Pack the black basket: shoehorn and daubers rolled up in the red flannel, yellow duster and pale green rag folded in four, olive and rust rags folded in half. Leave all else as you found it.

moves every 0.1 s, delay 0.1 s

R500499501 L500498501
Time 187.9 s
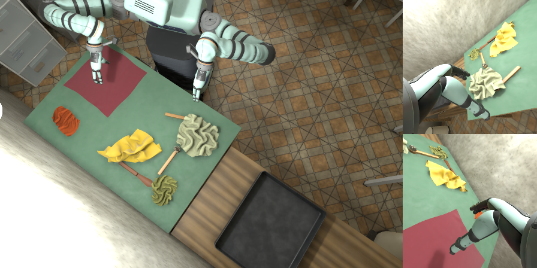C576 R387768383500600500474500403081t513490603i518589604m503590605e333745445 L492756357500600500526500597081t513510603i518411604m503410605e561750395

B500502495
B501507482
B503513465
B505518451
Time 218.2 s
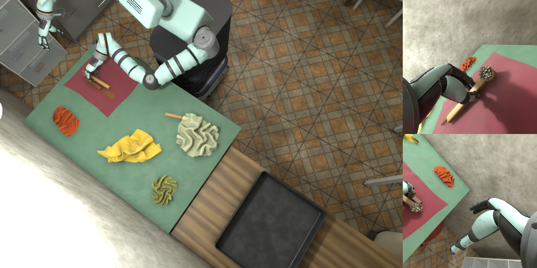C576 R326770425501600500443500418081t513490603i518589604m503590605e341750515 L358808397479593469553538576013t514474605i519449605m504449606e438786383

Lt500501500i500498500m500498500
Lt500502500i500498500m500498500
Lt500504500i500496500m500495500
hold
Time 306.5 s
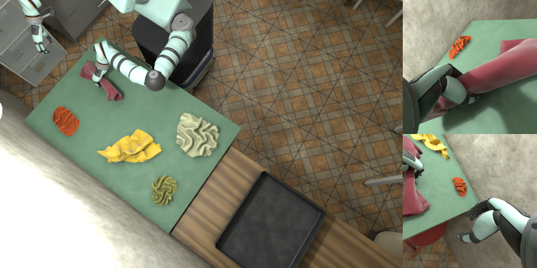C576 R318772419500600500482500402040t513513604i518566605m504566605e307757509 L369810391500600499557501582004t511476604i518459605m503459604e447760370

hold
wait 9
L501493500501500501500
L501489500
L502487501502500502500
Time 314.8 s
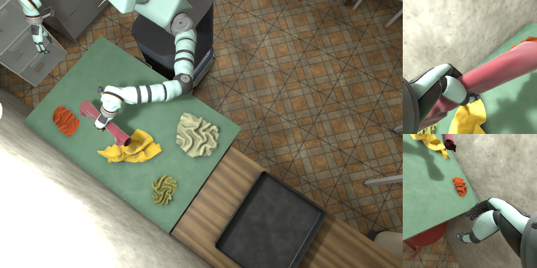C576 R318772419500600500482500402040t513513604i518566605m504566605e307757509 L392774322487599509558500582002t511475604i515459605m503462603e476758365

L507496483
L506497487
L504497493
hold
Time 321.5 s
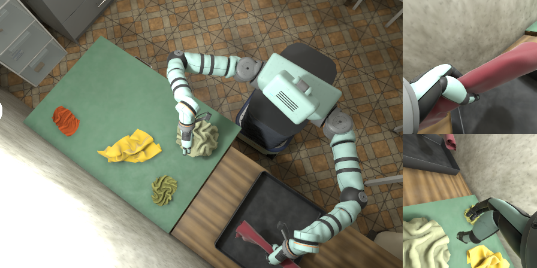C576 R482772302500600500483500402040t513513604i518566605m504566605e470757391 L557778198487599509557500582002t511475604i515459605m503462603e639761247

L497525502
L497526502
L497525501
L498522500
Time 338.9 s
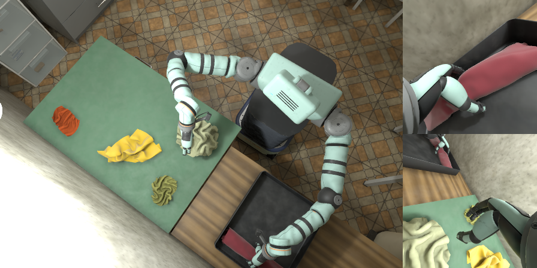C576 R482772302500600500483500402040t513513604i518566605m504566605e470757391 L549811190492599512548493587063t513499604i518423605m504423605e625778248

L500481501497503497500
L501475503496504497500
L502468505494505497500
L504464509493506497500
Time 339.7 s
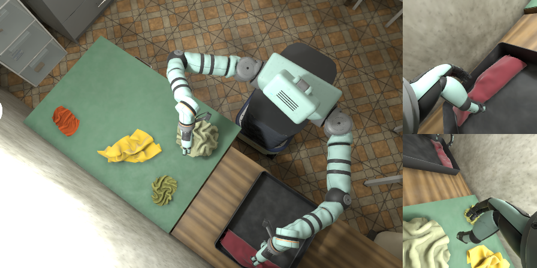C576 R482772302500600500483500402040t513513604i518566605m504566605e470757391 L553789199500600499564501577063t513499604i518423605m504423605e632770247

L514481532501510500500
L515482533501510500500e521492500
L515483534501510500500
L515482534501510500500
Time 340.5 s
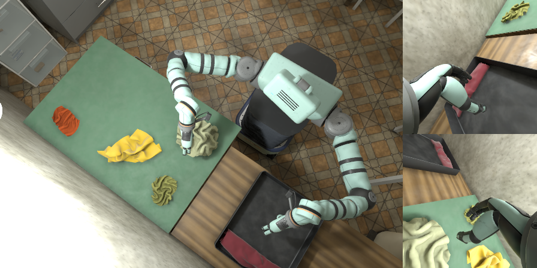C576 R482772302500600500483500402040t513513604i518566605m504566605e470757391 L564775226500600499583501556063t513499604i518423605m504423605e650763248

L509488521501506500500
L507491517501505500500
L504494510501503500500
hold
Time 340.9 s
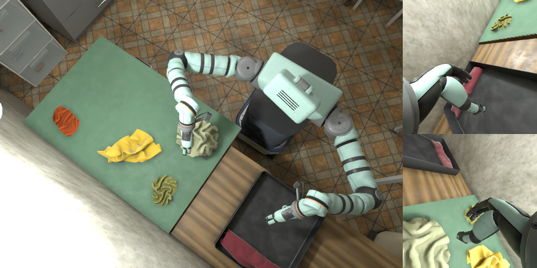C576 R482772302500600500483500402040t513513604i518566605m504566605e470757391 L567771233500600499586501550063t513499604i518423605m504423605e654761248

hold
hold
L498503492500497500500t500502500i500498500m500498500
L494508483500494500500t500503500i500496500m500496500
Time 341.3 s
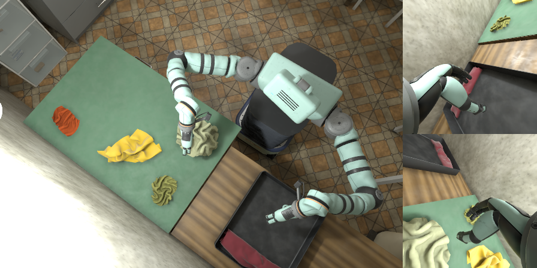C576 R482772302500600500483500402040t513513604i518566605m504566605e470757391 L567772232500600499586500552063t513499604i518423605m504423605e653761248

L491512476500492500500t500503500
L489514472500490500500
L488515469500489500500
L488516467499488500500
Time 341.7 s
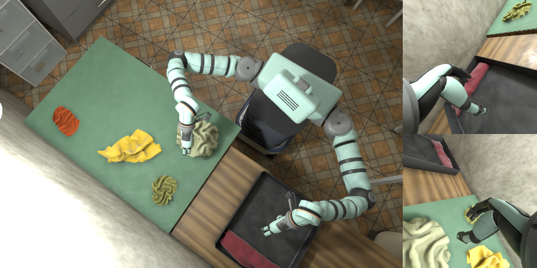C576 R482772301500600500483500402040t513513604i518566605m504566605e470757391 L562778220500600501577499563070t513502604i518419605m504420605e646764247

L488517466499487500500
L488517466499487501500
L488518466499487501500
L488518468498488500500
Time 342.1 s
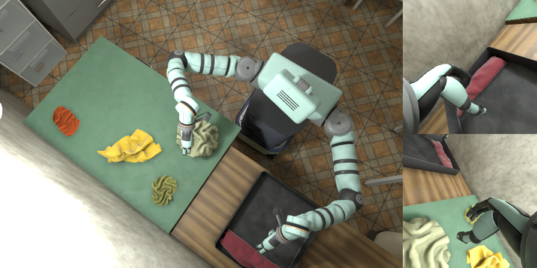C576 R482772302500600500483500402040t513513604i518566605m504566605e470757391 L556786204500600501564499577070t513502604i518419605m504419605e637768246

L489519473498492500500
L490521478498496501500
L492521482497498502500
L493519486
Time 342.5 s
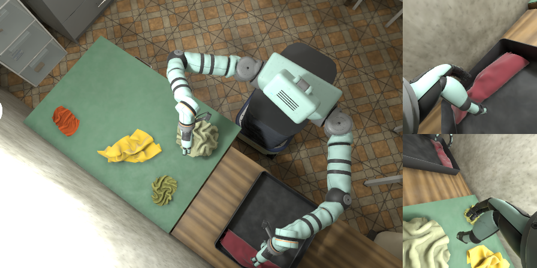C576 R482772302500600500483500402040t513513604i518566605m504566605e470757391 L551796193499600499557501582070t513502604i518419605m504419605e629772247

L495517489498500501500
L496514492498500501500
L498507496498500501500
hold
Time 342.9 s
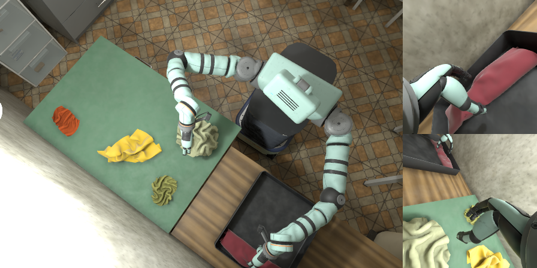C576 R482772302500600500483500402040t513513604i518566605m504566605e470757391 L549802189498600497557503582070t513502604i518419605m504419605e626775248

hold
L501504501
L501511500
L501513500501500500500
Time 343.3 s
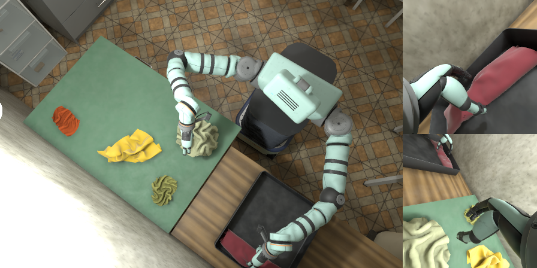C576 R482772302500600500483500402040t513513604i518566605m504566605e470757391 L549805189498600497557504582070t513502604i518419605m504419605e626776248

L501512501
L501511501
L501511501500500499500
L501509501
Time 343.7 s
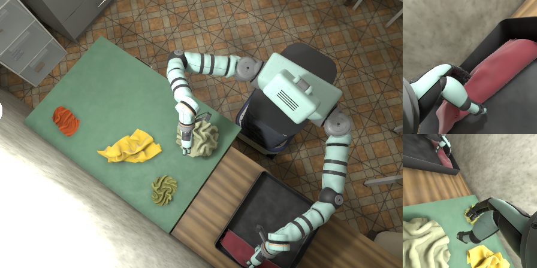C576 R482772302500600500483500402040t513513604i518566605m504566605e470757391 L549811189499600498557502582070t513502604i518419605m504419605e626779248

L500506501
L501503501
hold
hold
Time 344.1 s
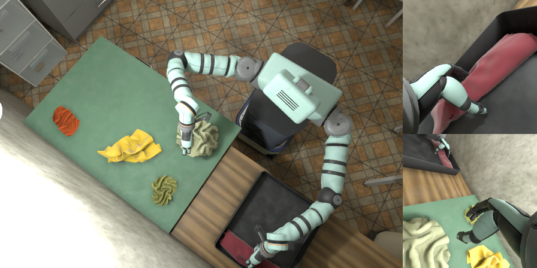C576 R482772302500600500483500402040t513513604i518566605m504566605e470757391 L549813189499600498558502582070t513502604i518419605m504419605e626780248

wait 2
L501498502t500495500i500505500m500504500
Lt500494500i500506500m500505500
L502498502t500494500i500506500m500505500
Lt500494500i500506500m500505500
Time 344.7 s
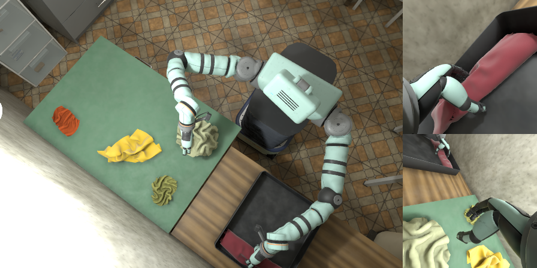C576 R482772302500600500483500402040t513513604i518566605m504566605e470757391 L549813189499600498557502582060t513497604i518424605m504423605e626780248

L502499503t500494500i500506500m500505500
Lt500494500i500506500m500505500
L502498502t500495500i500506500m500505500
Lt500495500i500506500m500505500
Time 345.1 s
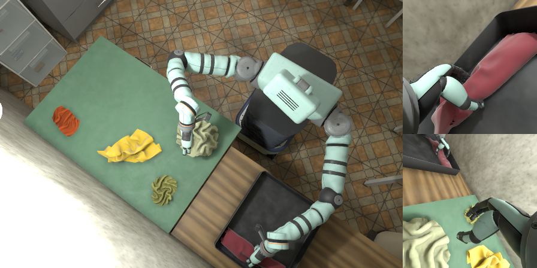C576 R482772302500600500483500402040t513513604i518566605m504566605e470757391 L549813190499600498557502582048t513490604i518431605m504429605e627780248

L502498502t500496500i500505500m500505500
Lt500496500i500505500m500505500
L502498502i500505500m500505500
Lt499500500m500505500
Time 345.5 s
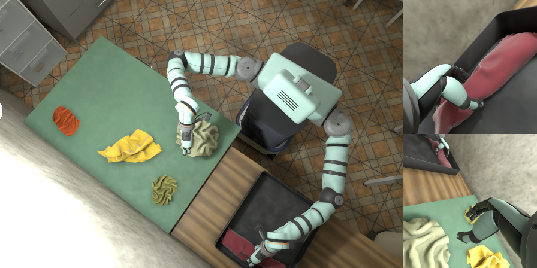C576 R482772302500600500483500402040t513513604i518566605m504566605e470757391 L550813190499600498557502582045t513491604i518433605m504433606e627780248

L501499502i500505500m500506500
Lt500499500i500505500
Lt500499500i500505500m500506499
Li500506500m500507499
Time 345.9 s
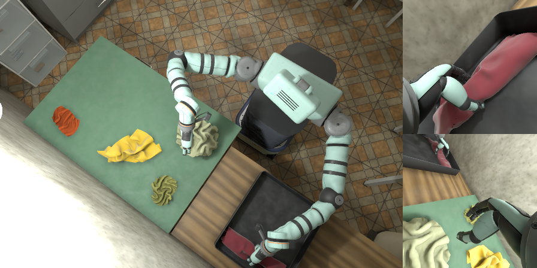C576 R482772302500600500483500402040t513513604i518566605m504566605e470757391 L550813190499600498557502582045t512494604i518436606m504436606e627780248

Lt500499500i500506500
Li500507499m500506499
Lt500498500i500507499m500506499
Li499507499m500506499
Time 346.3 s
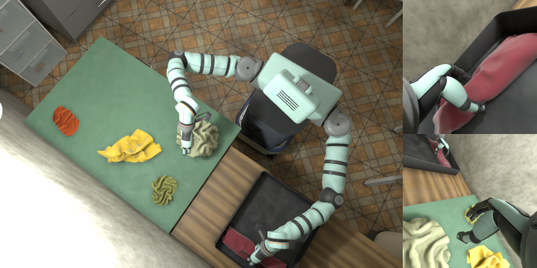C576 R482772302500600500483500402040t513513604i518566605m504566605e470757391 L550813190499600498557502582045t512498604i518440606m504440606e627780248

Lm500506500
Li500501500m500506500
Lt500497501m500506500
Lt500494500i500503499m500503498
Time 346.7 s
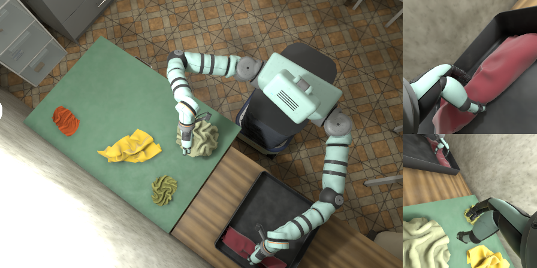C576 R482772302500600500483500402040t513513604i518566605m504566605e470757391 L550813190499600498558502582044t512499604i518442606m503442607e627780248

Lt501488501i500506499m500504498
Lt501483500i499509498m500506498
Lt501481499i499510497m500507497
Lm500506498
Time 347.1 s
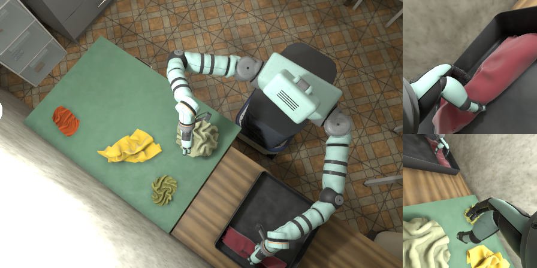C576 R482772302500600500483500402040t513513604i518566605m504566605e470757391 L550813190499600498558502582041t513497605i517444605m503442606e627780248

hold
hold
hold
Li500510498m501507498
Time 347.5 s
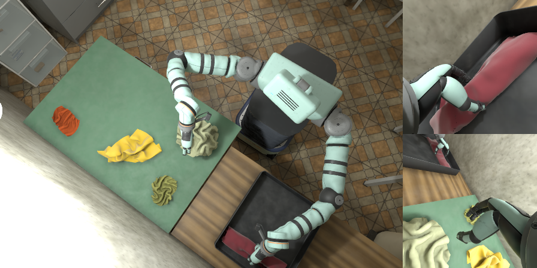C576 R482772302500600500483500402040t513513604i518566605m504566605e470757391 L550813190499600498558502582041t513496604i517444605m503442606e627780248

hold
hold
hold
hold
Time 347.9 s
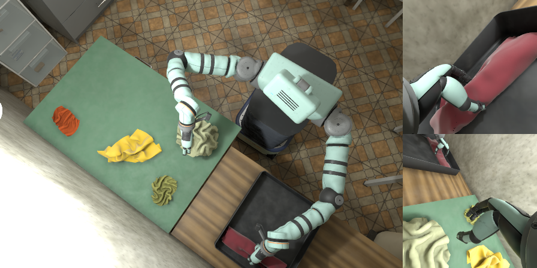C576 R482772302500600500483500402040t513513604i518566605m504566605e470757391 L550813190499600498558502582041t513496604i518444606m504442606e627780248

hold
hold
hold
hold
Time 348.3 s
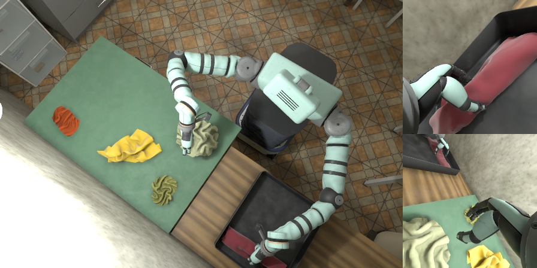C576 R482772302500600500483500402040t513513604i518566605m504566605e470757391 L550813190499600498558502582041t513496604i518444606m504442606e627780248

hold
Lt501482499m500508497
hold
hold
hold
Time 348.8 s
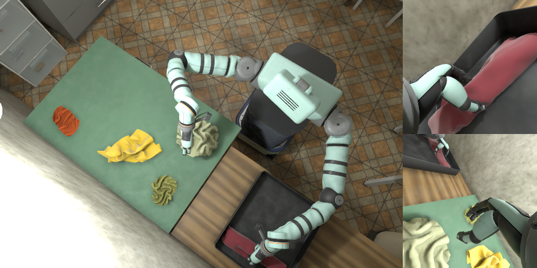C576 R482772302500600500483500402040t513513604i518566605m504566605e470757391 L550813190499600498558502582041t513496604i518444606m504442606e627780248

hold
L501498501
hold
hold
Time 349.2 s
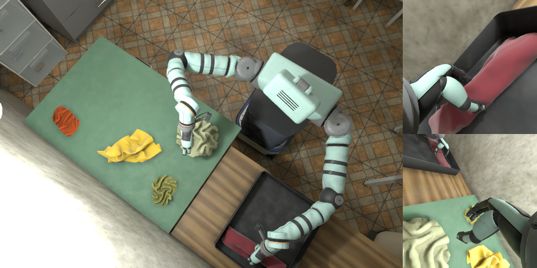C576 R482772302500600500483500402040t513513604i518566605m504566605e470757391 L550813190499600498558502582041t513496604i518444606m504442606e627780248

hold
hold
hold
hold
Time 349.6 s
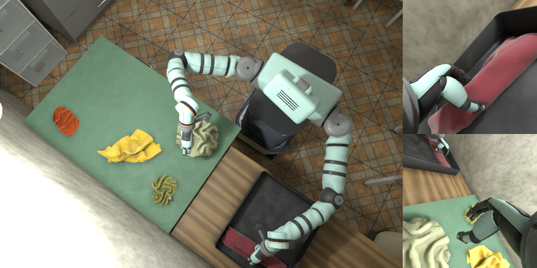C576 R482772302500600500483500402040t513513604i518566605m504566605e470757391 L550813190499600498558502582041t513496604i518444606m504442606e627780248

hold
hold
hold
hold
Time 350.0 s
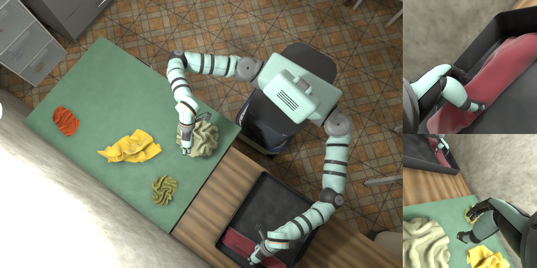C576 R482772302500600500483500402040t513513604i518566605m504566605e470757391 L550813190499600498558502582041t513496604i518444606m504442606e627780248

hold
hold
hold
hold
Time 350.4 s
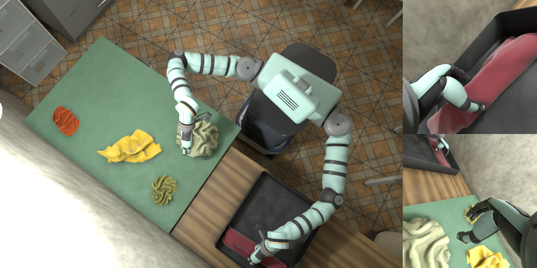C576 R482772302500600500483500402040t513513604i518566605m504566605e470757391 L550813190499600498558502582041t513496604i518444606m504442606e627780248

hold
L501497501
hold
L501497501
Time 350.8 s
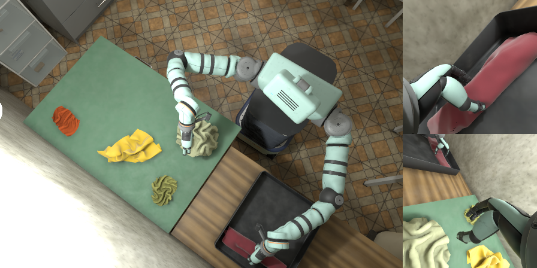C576 R482772302500600500483500402040t513513604i518566605m504566605e470757391 L550813190499600498558502582041t513496604i518444606m504442606e627780248

hold
hold
hold
hold
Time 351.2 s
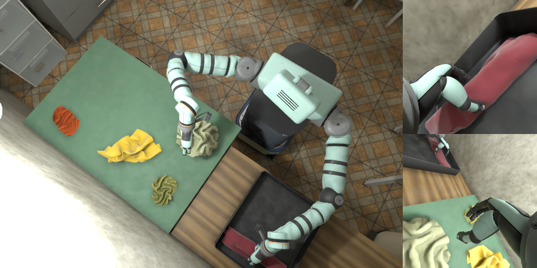C576 R482772302500600500483500402040t513513604i518566605m504566605e470757391 L550813190499600498558502582041t513496604i518444606m504442606e627780248

L502497502
L502496502
L501495501
L501494501
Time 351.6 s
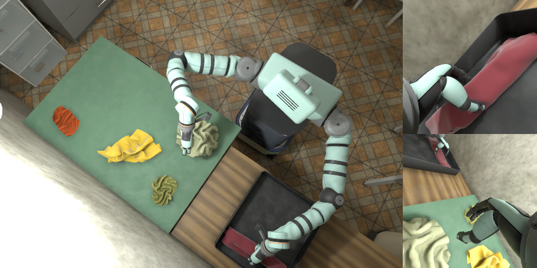C576 R482772302500600500483500402040t513513604i518566605m504566605e470757391 L550812190499600498558502582040t513496604i518444606m504443606e627780248

L501494501
L501494501
L501493501
L501492502
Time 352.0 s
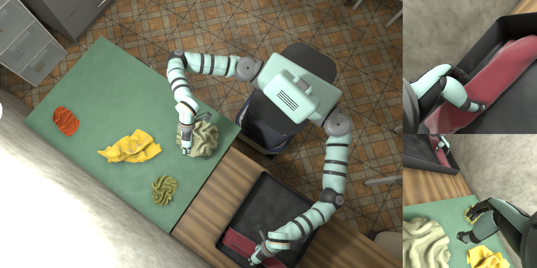C576 R482772302500600500483500402040t513513604i518566605m504566605e470757391 L550810190499600498558502582041t513496604i518444606m504442606e627779248

L501491502
L501492501
L501494501
hold
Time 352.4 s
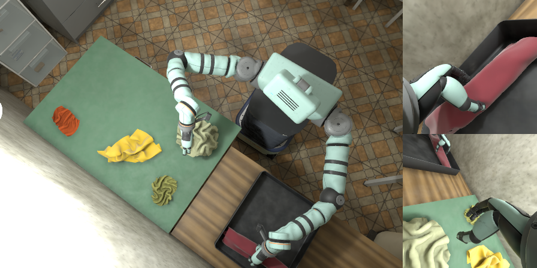C576 R482772302500600500483500402040t513513604i518566605m504566605e470757391 L550808190499600498557502582041t513496604i518444606m504442606e627778247

hold
hold
hold
hold
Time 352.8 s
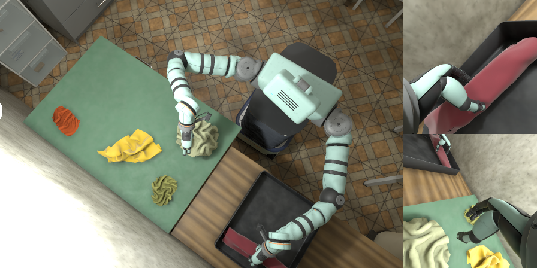C576 R482772302500600500483500402040t513513604i518566605m504566605e470757391 L550808190499600498558502582041t513496604i518444606m504442606e627778247

hold
hold
hold
hold
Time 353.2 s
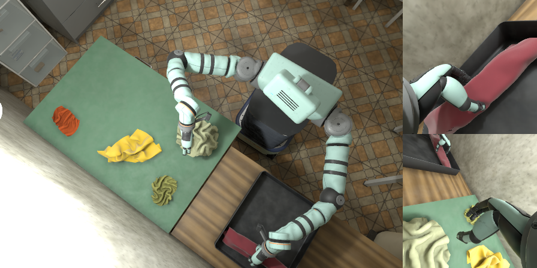C576 R482772302500600500483500402040t513513604i518566605m504566605e470757391 L550808190499600498558502582041t513496604i518444606m504442606e627778247

hold
L501498501
hold
hold
